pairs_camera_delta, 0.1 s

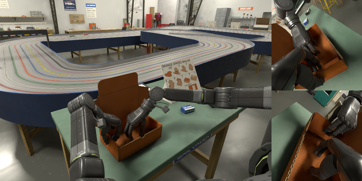R 1 213 775, -5 91 40, -88 15 -45, 36, tips 15 21 124, 24 72 126, 6 72 125, -10 40 66, -22 39 60. L -97 206 697, 0 90 43, -77 27 -57, 21, tips 15 -17 124, 23 -53 124, 6 -54 123, -10 -43 57, -22 -42 52. Base. Camera 534, 1 -91 -42

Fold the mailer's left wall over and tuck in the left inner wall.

R: position x=+2 y=+13 z=+4 rotation rx=-0.7 ry=-0.3 rz=+0.3 grip=-3 thumb thumb_x=-1 thumb_y=+3 thumb_z=+0 index index_x=+0 index_y=+0 index_z=+0 middle middle_x=+1 middle_y=+0 middle_z=+1 ring ring_x=+0 ring_y=+0 ring_z=+1 little little_x=+0 little_y=+0 little_z=+0 | L: position x=-2 y=+5 z=+0 rotation rx=+0.3 ry=+0.4 rz=-1.0 grip=-20 thumb thumb_x=+1 thumb_y=-30 thumb_z=-8 index index_x=-1 index_y=+8 index_z=-3 middle middle_x=+0 middle_y=+7 middle_z=-4 ring ring_x=+0 ring_y=+0 ring_z=+0 little little_x=+0 little_y=+0 little_z=+0 | base forward=+0 left=+0 turn_left=+0.0
